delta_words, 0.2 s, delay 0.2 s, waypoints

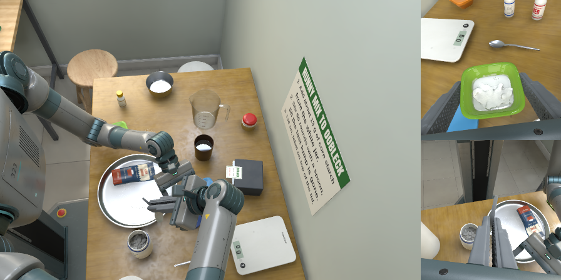R -105 900 302, -68 71 16, 22 0 97, 5. L -8 1150 379, 40 69 -61, -84 1 -54, 95. Base. Camera 1237, 5 87 50, 100 -6 0

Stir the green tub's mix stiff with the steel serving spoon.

R left 35 down 42 away 48 close 5 L left 116 down 3 away 41 cw 13 close 4 B500500500
